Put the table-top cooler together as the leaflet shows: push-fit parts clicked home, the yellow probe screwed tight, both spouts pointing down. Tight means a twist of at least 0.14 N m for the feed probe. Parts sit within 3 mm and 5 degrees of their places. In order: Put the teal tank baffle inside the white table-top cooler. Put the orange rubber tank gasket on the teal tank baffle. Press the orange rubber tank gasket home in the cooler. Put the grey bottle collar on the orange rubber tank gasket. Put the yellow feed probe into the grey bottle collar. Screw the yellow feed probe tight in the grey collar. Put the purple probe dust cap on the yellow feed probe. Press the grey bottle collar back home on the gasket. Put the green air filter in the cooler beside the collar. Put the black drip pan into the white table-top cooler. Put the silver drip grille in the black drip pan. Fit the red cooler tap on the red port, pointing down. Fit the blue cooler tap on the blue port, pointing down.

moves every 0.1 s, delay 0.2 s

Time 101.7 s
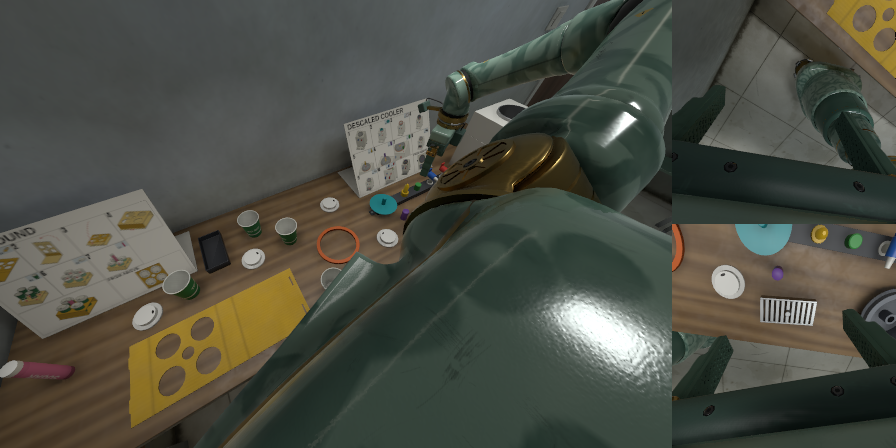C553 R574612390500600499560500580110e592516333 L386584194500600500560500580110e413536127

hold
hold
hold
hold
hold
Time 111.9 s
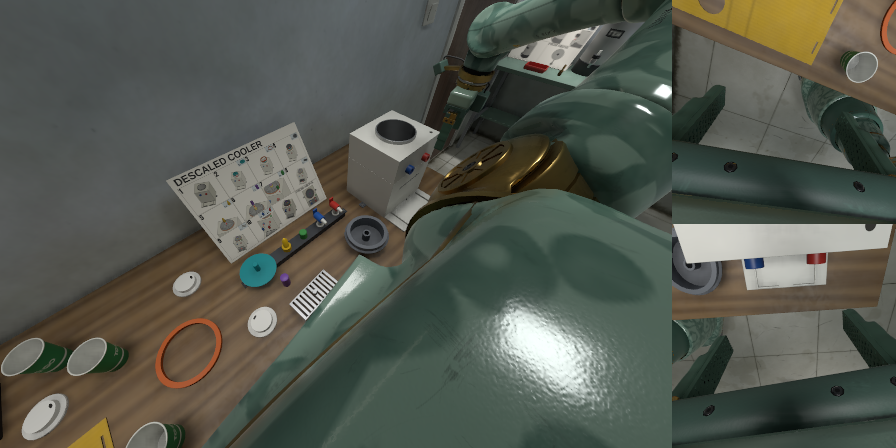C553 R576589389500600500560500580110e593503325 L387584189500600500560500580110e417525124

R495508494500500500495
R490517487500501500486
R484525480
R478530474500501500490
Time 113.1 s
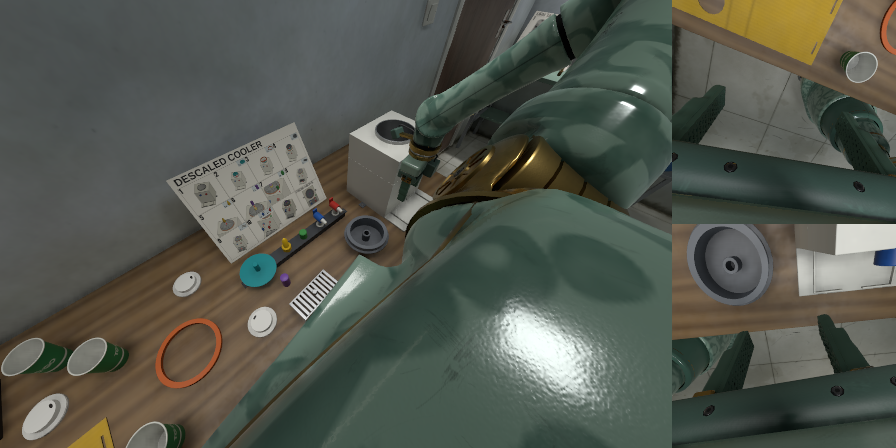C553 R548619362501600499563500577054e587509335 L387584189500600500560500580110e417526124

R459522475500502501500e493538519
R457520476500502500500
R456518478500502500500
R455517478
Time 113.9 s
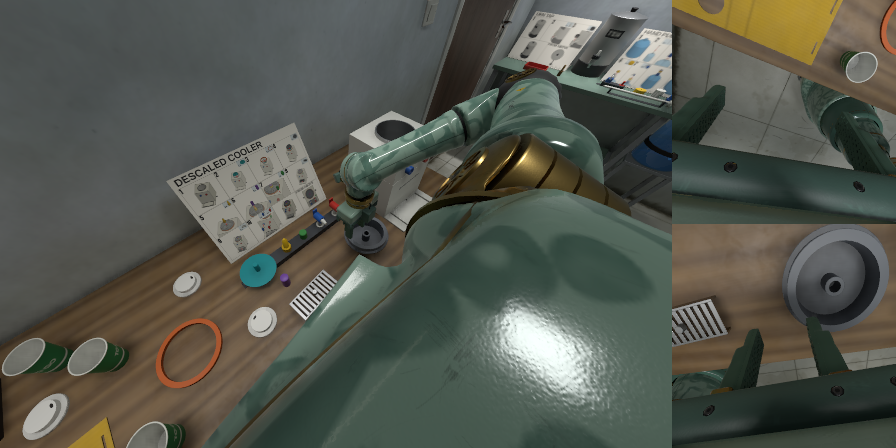C553 R510636342501600499567500574041e576552349 L387584189500600500560500580110e417526124

R451510483500502501500
R451509485500502500500
R450508485
R449507486501501500500
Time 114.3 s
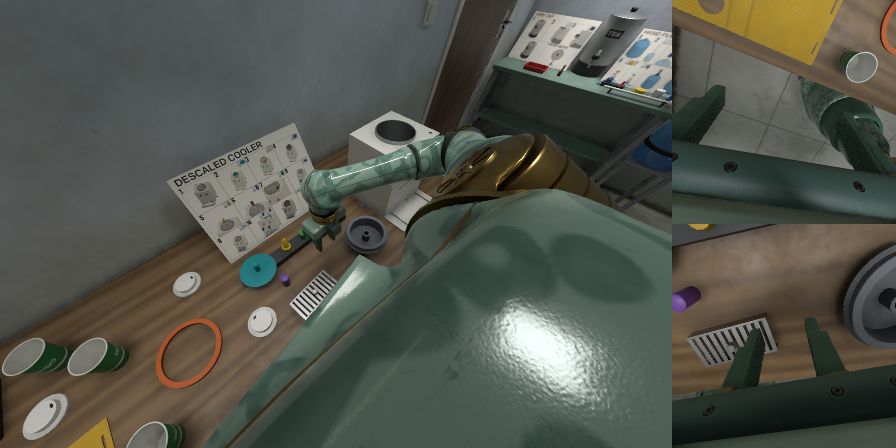C553 R488641335500600499569500572041e558573348 L387584189500600500560500580110e417526124

R449506487501502501500
R450506488500502501500
R450505489
R451504491500501501500
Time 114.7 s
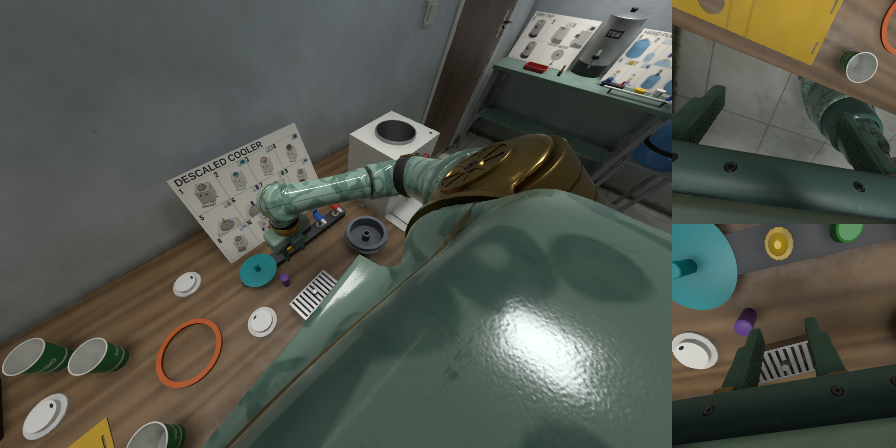C553 R466644329501600500571500571041e537584345 L387584189500600500560500580110e417526124

R456503492
R464502494500501501500
R474502496
R482501497
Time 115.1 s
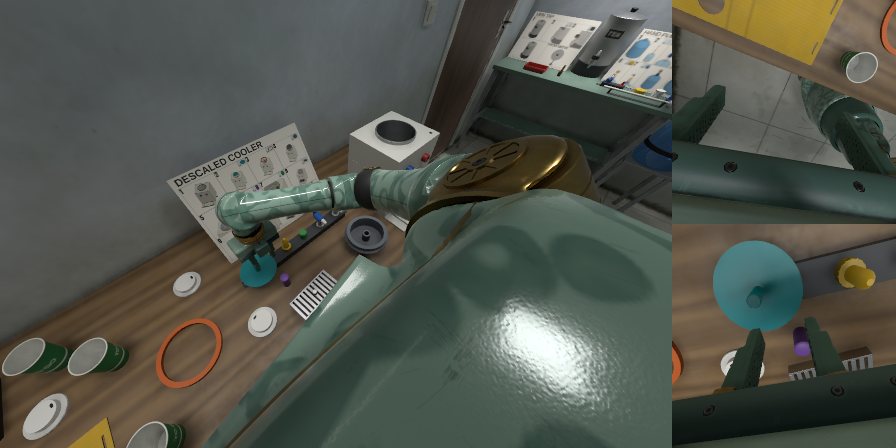C553 R447645325501600500571500570041e518587339 L387585189500600500560500580110e417526124

R491501499
hold
hold
hold
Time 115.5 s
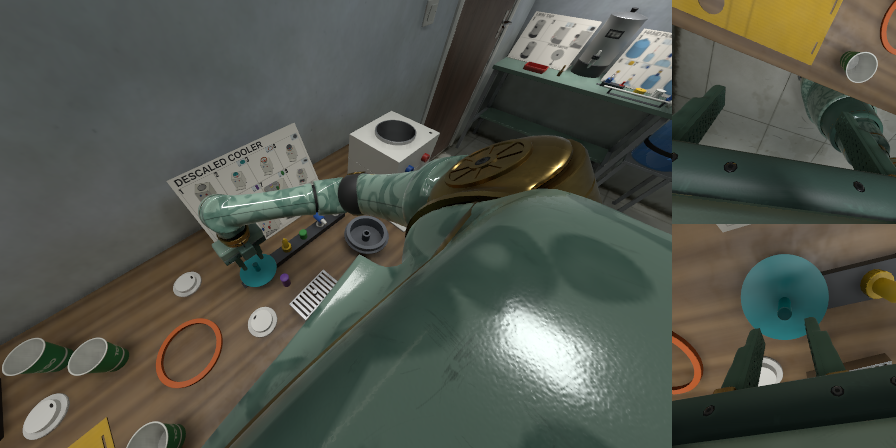C553 R441646325500600500572500570041e513587337 L387585189500600500560500580110e417526124

R501499500
R500501500
R499509503
R498518505
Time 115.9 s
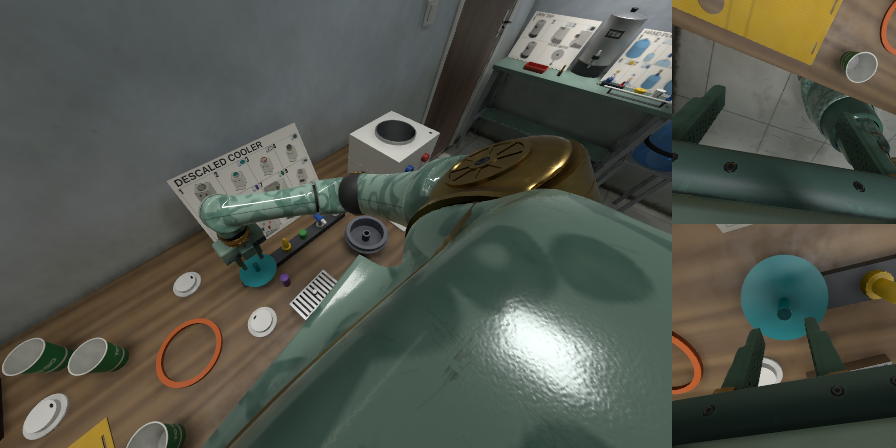C553 R441646325500600500572500570041e513587337 L387585189500600500560500580110e417526124

R499523504
R500525502
R500521500501500500500
R500515500
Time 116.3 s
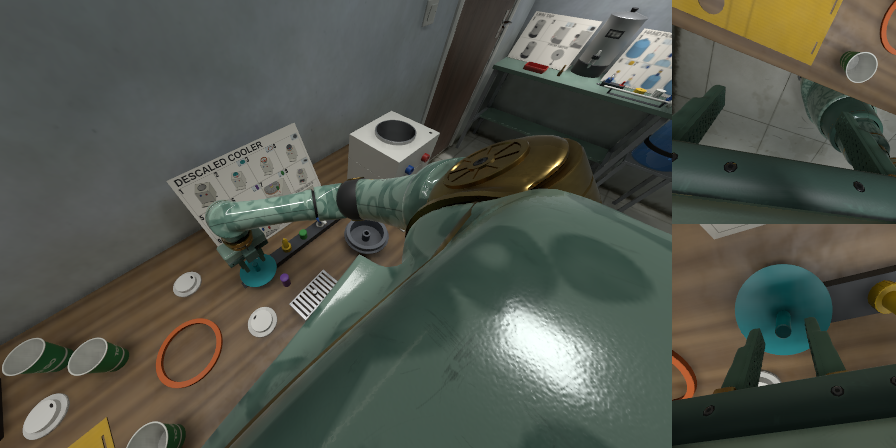C553 R441655326500600499572500570041e512590334 L387585189500600500560500580110e417526124

R500508500
hold
hold
R500499500500500500460
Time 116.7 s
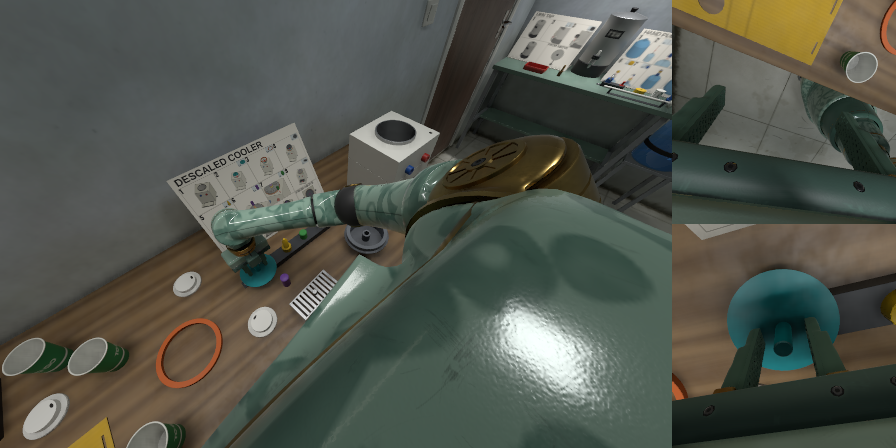C553 R441660326500600500572500570041e512591332 L387585189500600500560500580110e417526124

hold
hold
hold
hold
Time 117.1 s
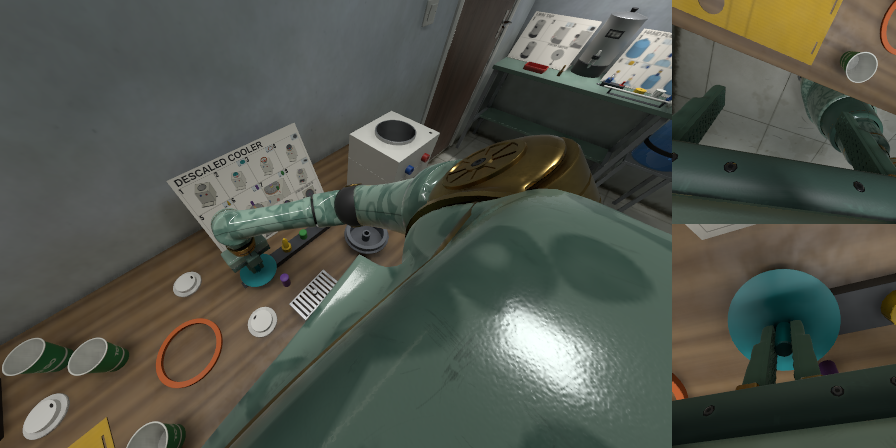C553 R441660326500600500572500570015e512591332 L387585189500600500560500580110e417526124

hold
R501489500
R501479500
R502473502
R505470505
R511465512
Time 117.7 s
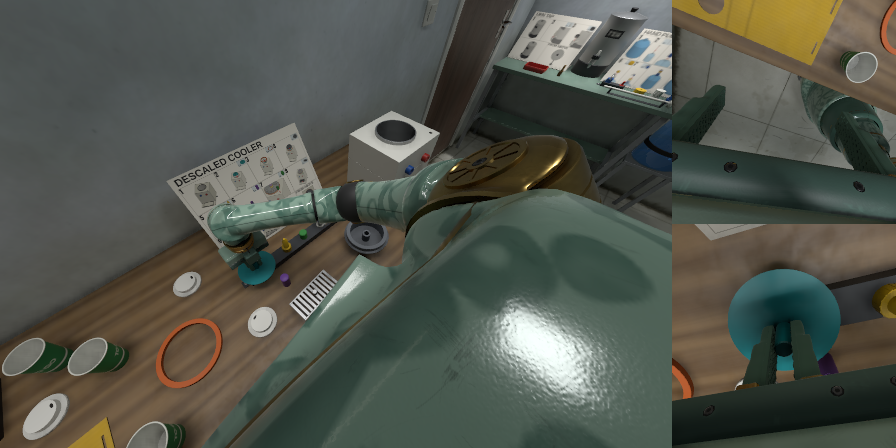C553 R441652327500600500572500570016e513589335 L387585189500600500560500580110e417526124

R518462519
R523462525
R526465527
R528466530
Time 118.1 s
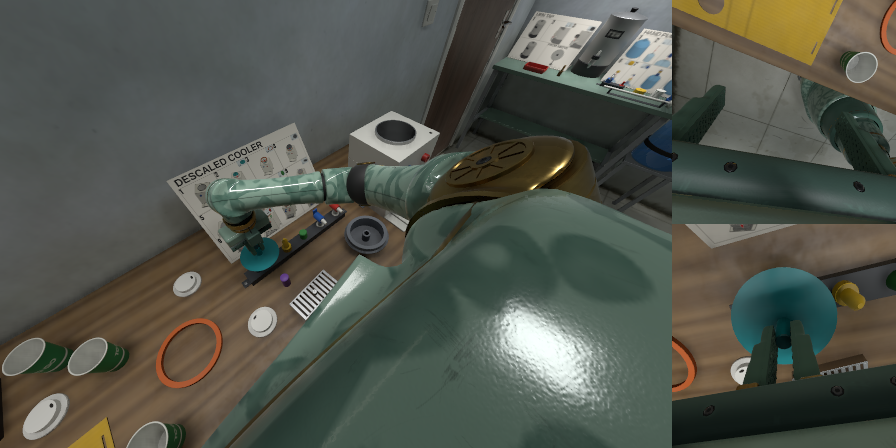C553 R448637334500600500572500570014e520582344 L387585189500600500560500580110e417526124

R529468531
R531470531
R532472532500501500500
R533473532
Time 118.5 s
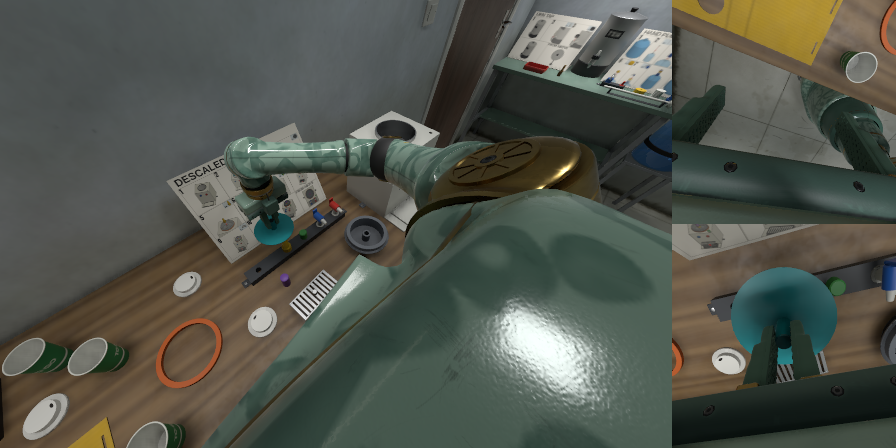C553 R460623347500600500572500570014e533572352 L387585189500600500560500580110e417526124

R534473533
R534475532
R534476533e528481503
R535478532e529484500
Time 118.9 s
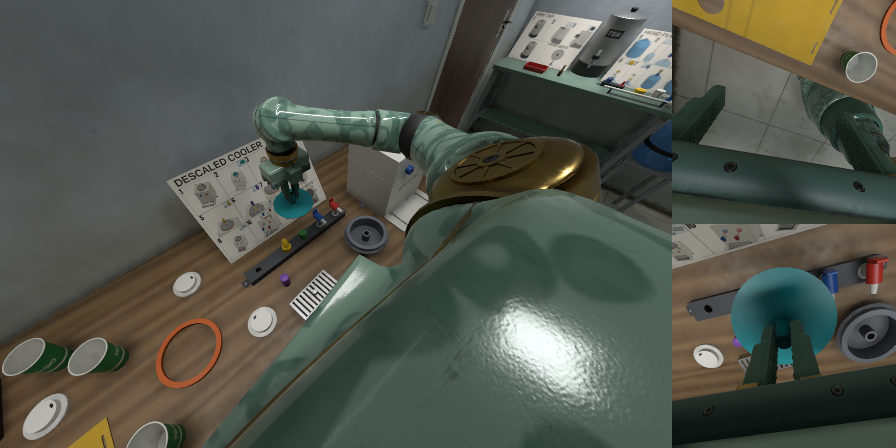C553 R474612361500600500572500569014e547562356 L387585189500600500560500580110e417526124

R536479532
R536479532
R536480532
R537482532
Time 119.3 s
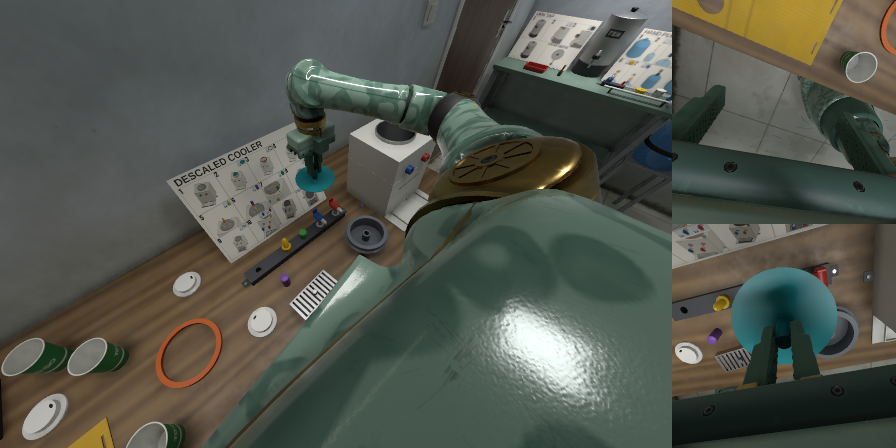C553 R490602376500600500572500569014e559554355 L387584189500600500560500580110e417526124

R538483532
R539484532
R539484531
R539486531
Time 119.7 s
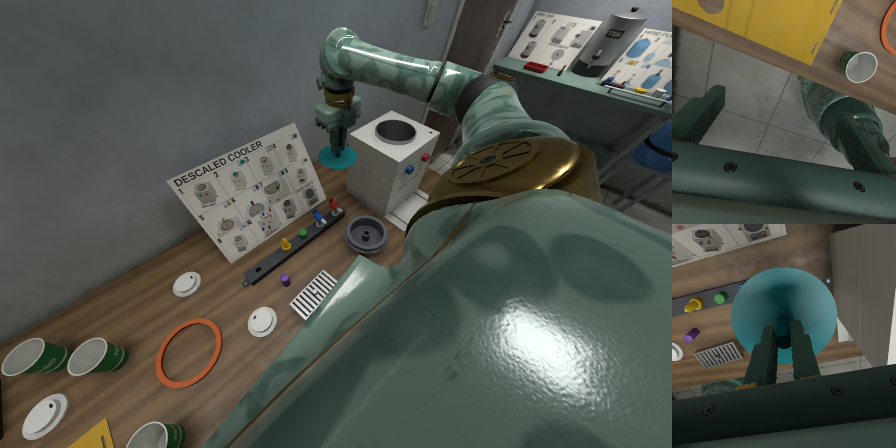C553 R506595390500600499572501569014e569546353 L387584189500600500560500580110e417526124

R540488531501500500500
R542490530
R542492529
R543494528
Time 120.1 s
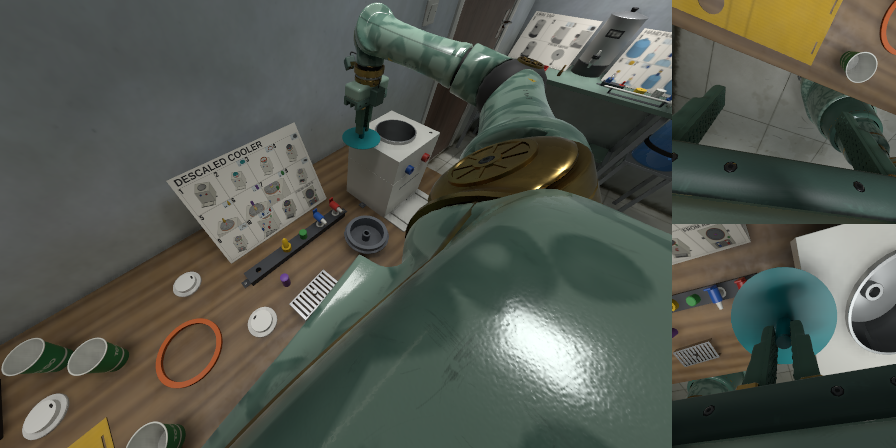C553 R524590403499600499572501569014e574541351 L387584189500600500560500580110e417526124

R542497526
R538501522501500499500
R532503517
R524503512
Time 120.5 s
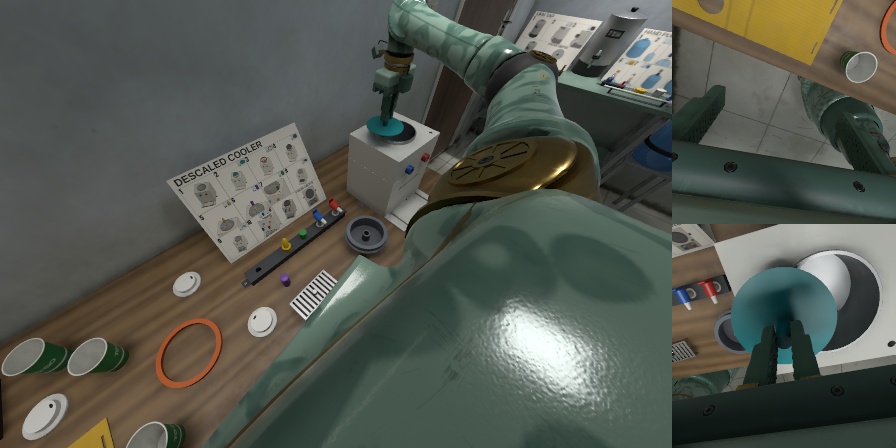C553 R542588415499600499572501569014e575540350 L387584189500600500560500580110e417526124

R516503507
R508502503
hold
R500499500
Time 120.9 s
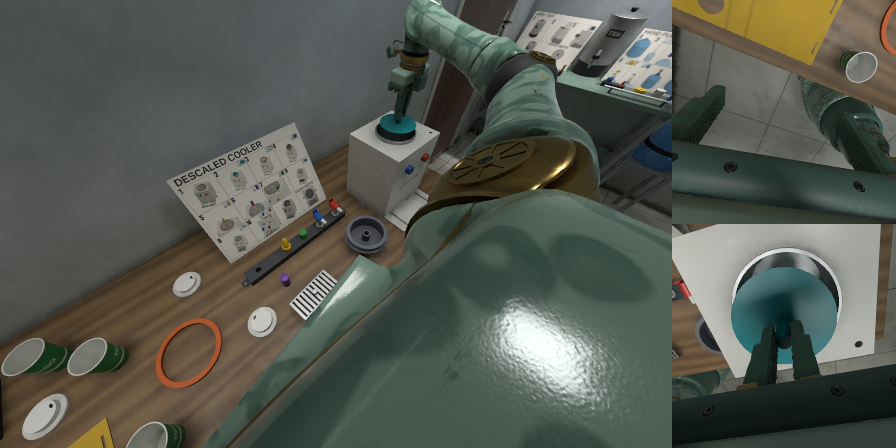C553 R549590418500600500572500569014e575540350 L387584189500600500560500580110e417526124

hold
R500501500
R499510502
R498520504499499499500
R498530504
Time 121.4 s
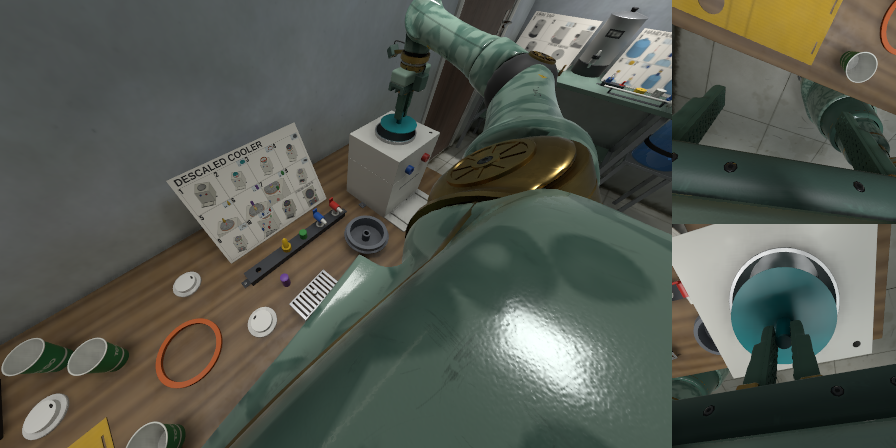C553 R549590419500600500572500569014e574541351 L387584189500600500560500580110e417526124

R499534502
R500531500
R501524500
R500518500
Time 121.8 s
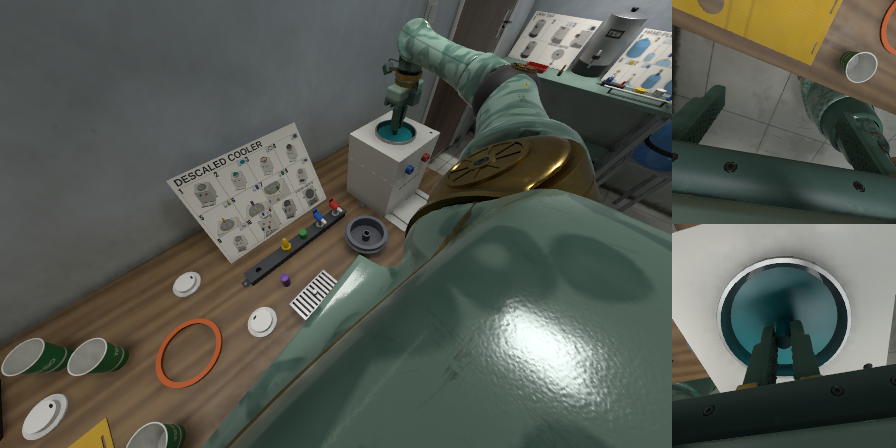C553 R549604420501600499572500570014e572546352 L387584189500600500560500580110e417526124

R500512500
R500506500
hold
hold
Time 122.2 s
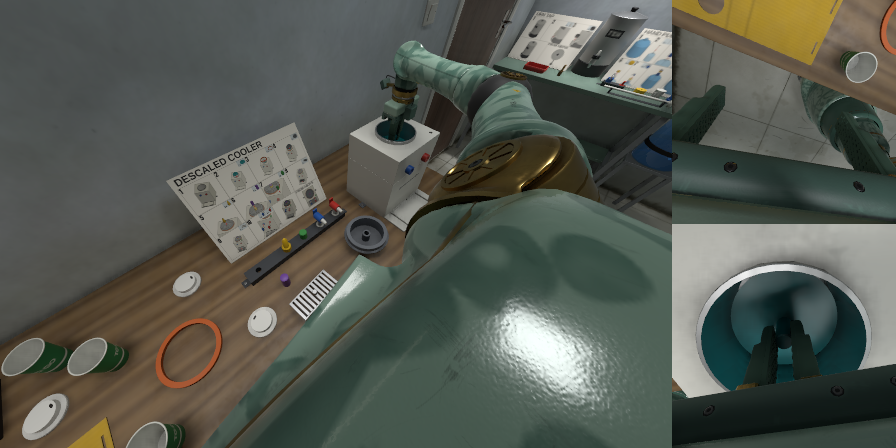C553 R549611420501600499571500570014e571548352 L387584189500600500560500580110e417526124

hold
R500505500
R501510500
R501512501
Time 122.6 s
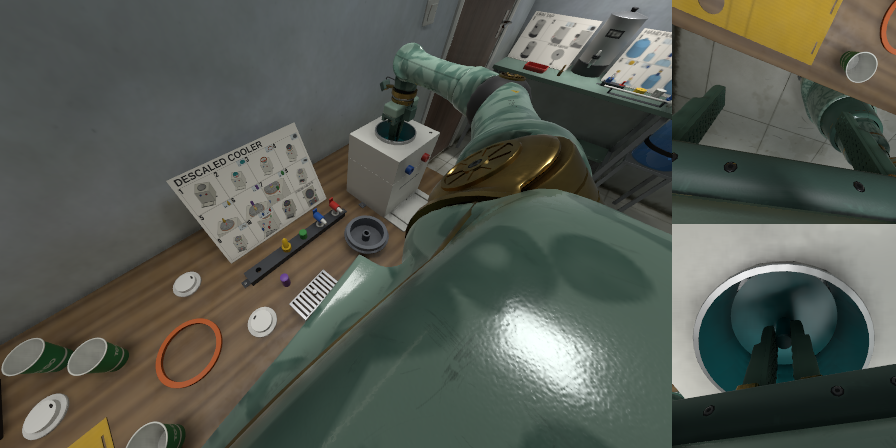C553 R548611420501600499572500570014e571548352 L387584189500600500560500580110e417526124

R500511501
R500507501
hold
hold
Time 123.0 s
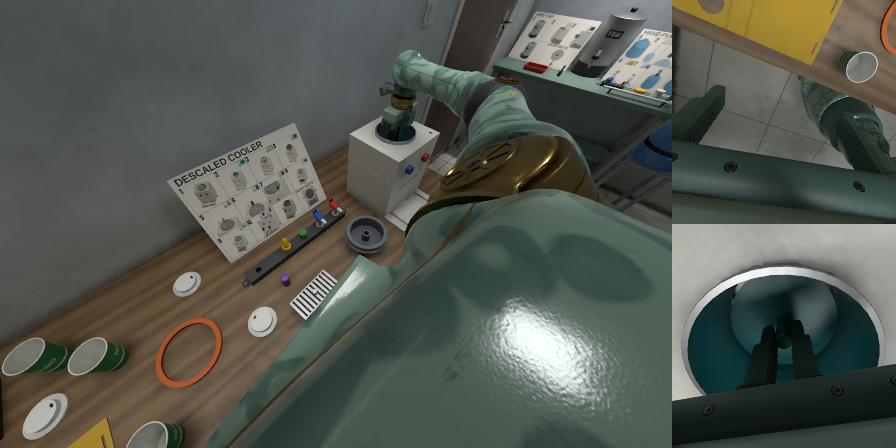C553 R549615420501600499572500570014e570550353 L387585190500600500560500580110e417526125

R500503502
R500499502
R500498502
hold
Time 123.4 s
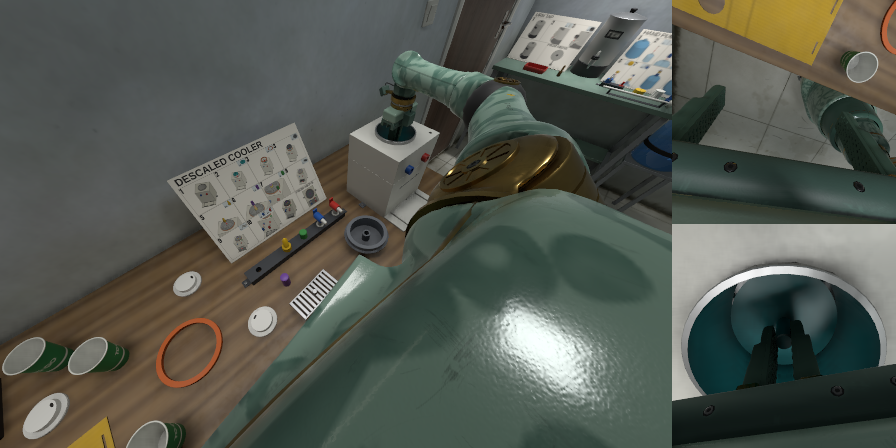C553 R549615420501600499571500570014e570549352 L387584190500600500560500580110e417526124

hold
R500499501
R500499500500500500522
hold
hold
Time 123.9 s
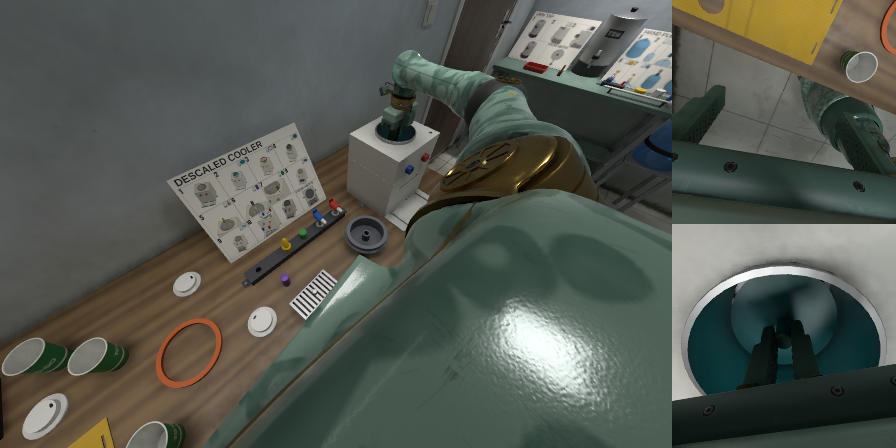C553 R549615419501600499572500570016e571549352 L387584189500600500560500580110e417526124

R500500500
hold
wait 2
R500488499
R500475499
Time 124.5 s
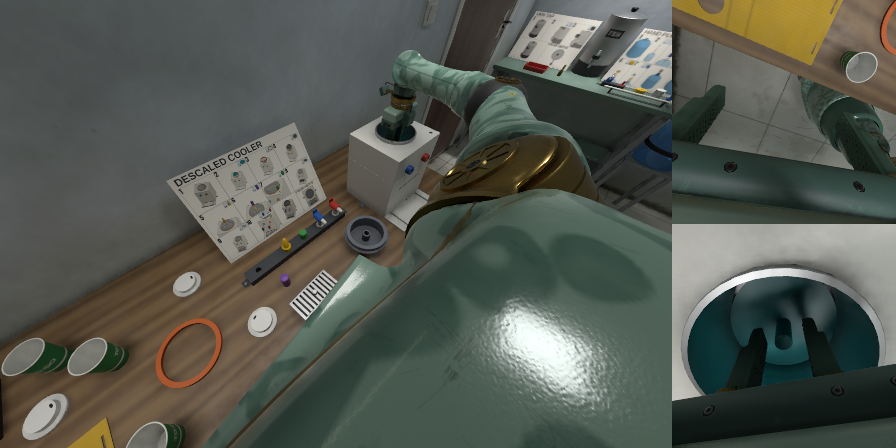C553 R549615420501600499571500570036e570549352 L387584189500600500560500580110e417526124

R500466500
R500464500
R497465498
R492468494
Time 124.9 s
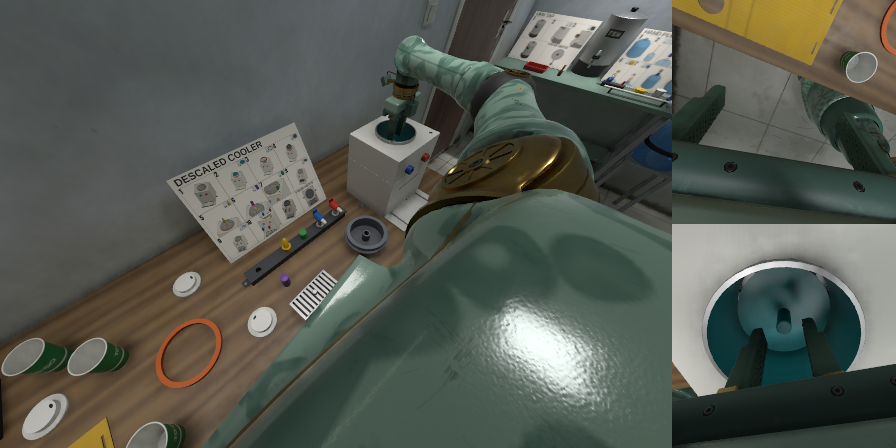C553 R548604420501600499571500570036e572545352 L387584189500600500560500580110e417526124

R478480484
R465494473
R459502466499501500500
R458506465
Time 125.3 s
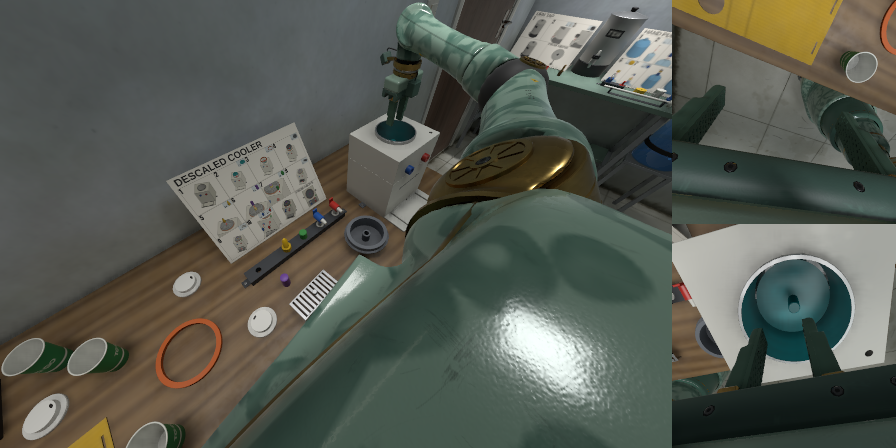C553 R542593415501600500571500570036e575541350 L387584189500600500560500580110e417526124

R458508465
R458509463499501501500
R459511462
R460512462499501500500
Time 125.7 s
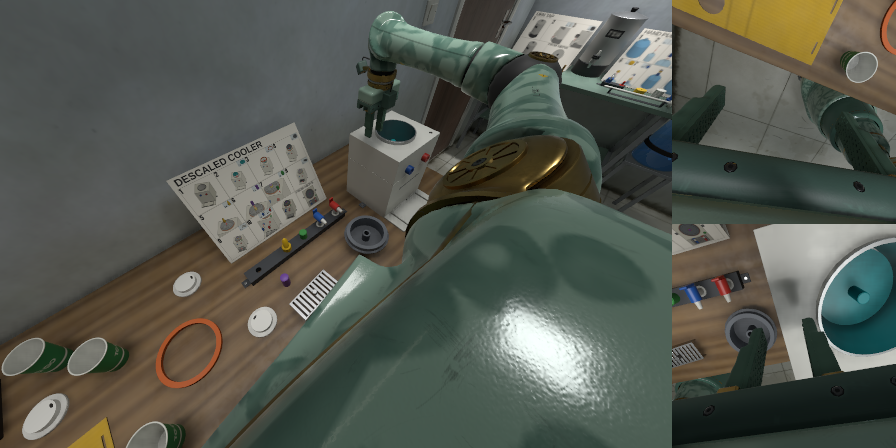C553 R524595400501600500572499569036e576541350 L387584189500600500560500580110e417526124

R461513462499502500500
R462514462499502501500
R464516461499502501500
R465517460499502501500
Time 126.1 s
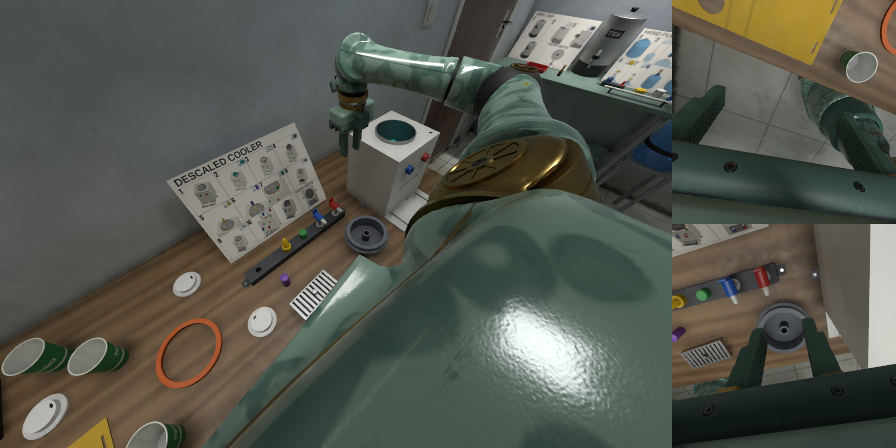C553 R507600383501600500574499567036e571547352 L387584189500600500560500580110e417526124

R466517460500502500500
R467518461500502500500
R468520460499503500500
R470521459499503501500
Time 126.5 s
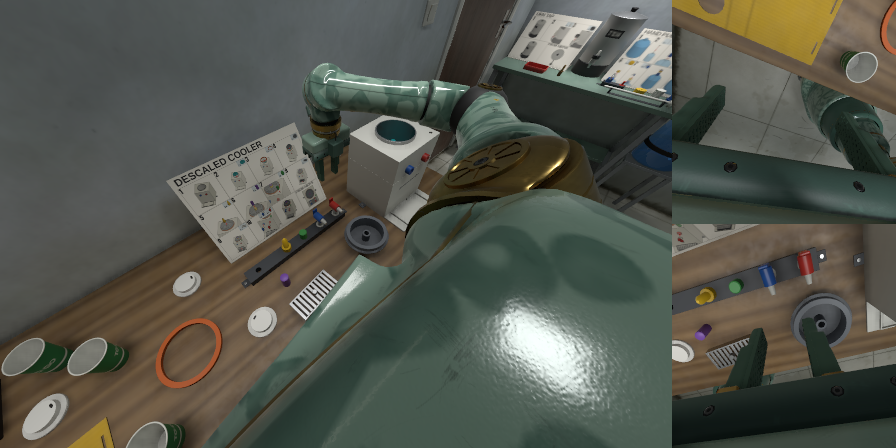C553 R491608366501600500576499565036e561556354 L387584189500600500560500580110e417526124

R471522459500503501500
R472522459500503500500
R473523459500504500500
R474524459500504501500
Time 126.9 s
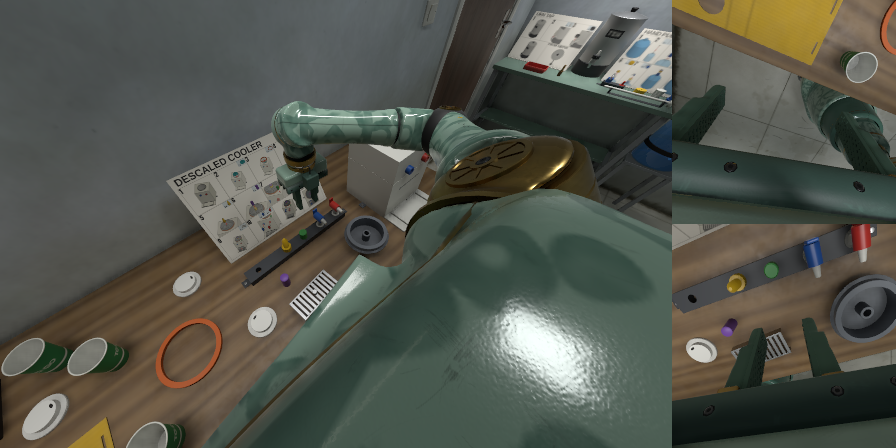C553 R478617348501600499579500561036e548566354 L387584189500600500560500580110e417526124

R474525458500504501500
R475525458499504500500
R475525459500505500500
R475525459500505501500e470526480
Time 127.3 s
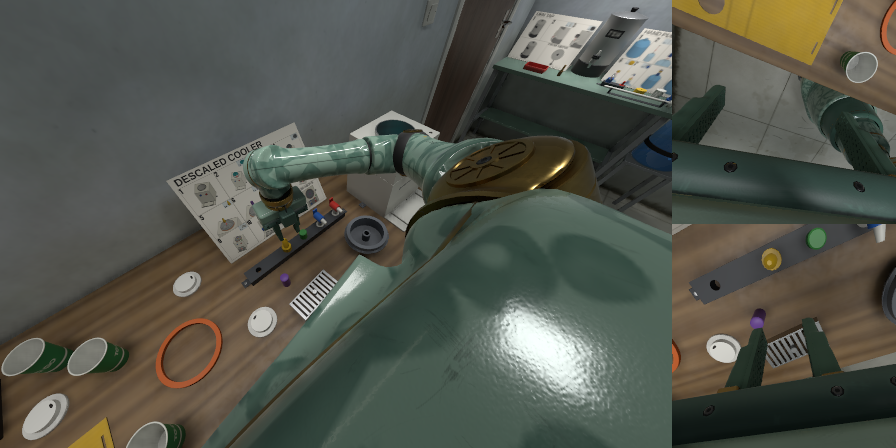C553 R467628330501600500583499556036e534576350 L387584189500600500560500580110e417526124

R475525458500505501500e470526476
R475525459500506501500e470523475
R474524460500506501500e469521473
R473524459500506500500
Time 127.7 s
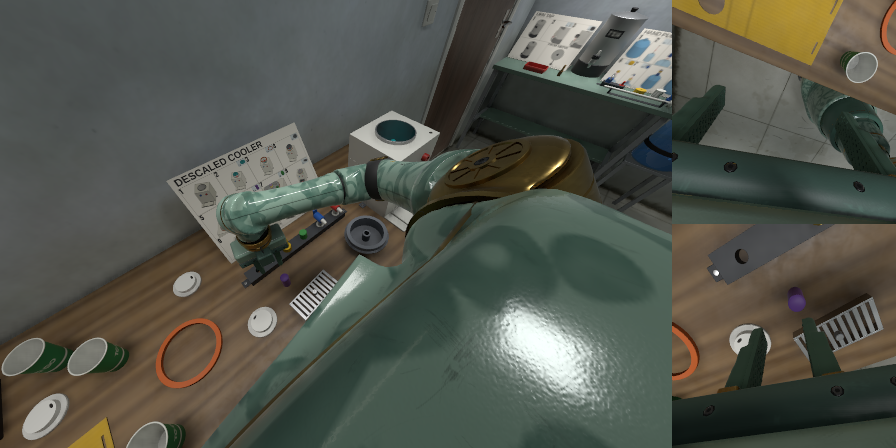C553 R456639312501600500587499549036e520587340 L387584189500600500560500580110e417526124

R471523460500507500500
R470521461500507501500
R469520461500507501500
R469518463500507501500
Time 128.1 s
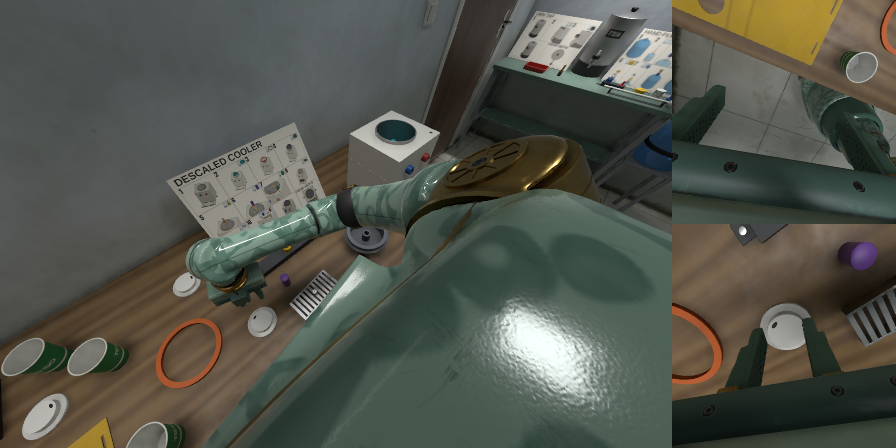C553 R443649294501600500592499540036e506594326 L387584189500600500560500580110e417526124

R471515467500507501500
R475512473500506501500
R481508481500505501500
R487505488500503501500
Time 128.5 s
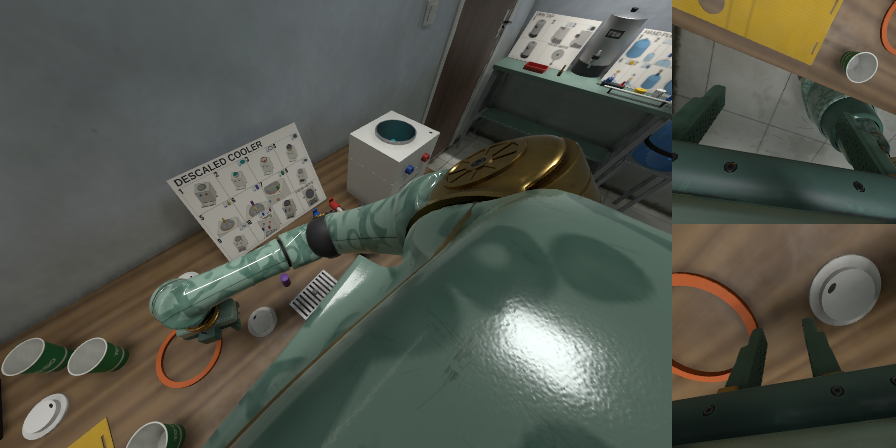C553 R431657279501600500595499530036e493595311 L387584189500600500560500580110e417526124

R493502494
hold
hold
hold
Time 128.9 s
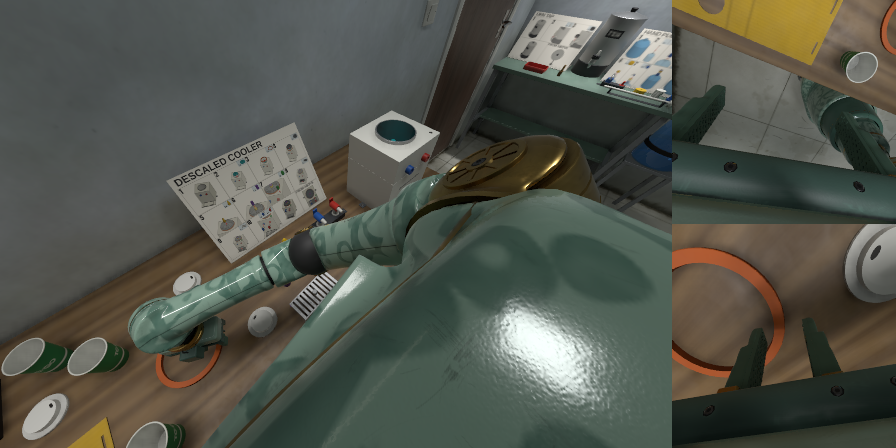C553 R426659274501600500596499527036e490595306 L387584189500600500560500580110e417526124

hold
hold
R498509504
R496517508
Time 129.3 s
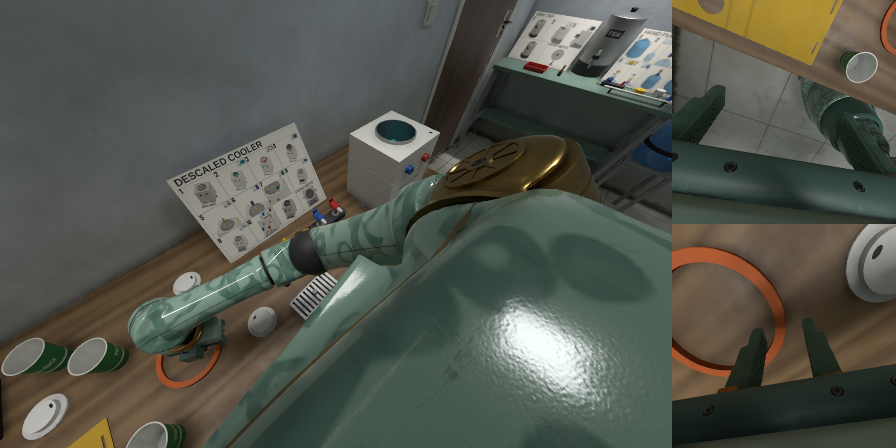C553 R426659274500600500596500527036e490595306 L387584189500600500560500580110e417526124

R497518506
R499515502
R500508501500501501500
R500502500
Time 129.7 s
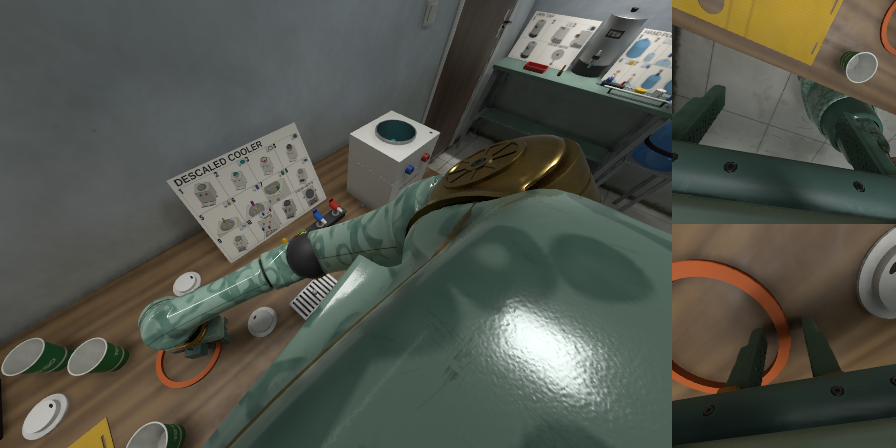C553 R424666276501600500596499527036e489595304 L387584189500600500560500580110e417526124

hold
R500500500500500500463
hold
hold
